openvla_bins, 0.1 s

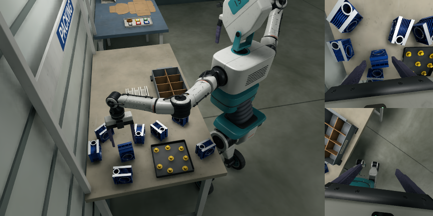R 419 -473 1491, 1 72 70, 81 -41 41, 128. L -200 174 1148, 6 82 57, 95 -22 21, 97. Base. Camera 1038, -1 -72 -70

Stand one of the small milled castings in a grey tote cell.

128 128 128 128 128 128 255 128 127 131 115 131 126 193 128 128 128
